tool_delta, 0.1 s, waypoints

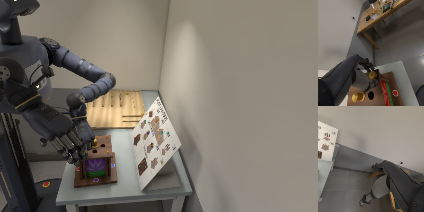R -211 400 418, 0 100 0, 96 0 -27, 96, tips 15 -12 123, 21 106 124, 4 106 125, -13 107 122, -28 104 102. L -260 646 662, 0 100 0, -49 0 87, 29, tips 15 -25 125, 24 -69 125, 6 -69 125, -10 -40 64, -22 -40 57. Base. Camera 817, 6 50 86, 99 -11 0

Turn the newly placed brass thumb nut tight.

R499500500500499499500t500500500 L501499501500499424492t500494500i500504501m500504501r500500502l501501503 B500500501
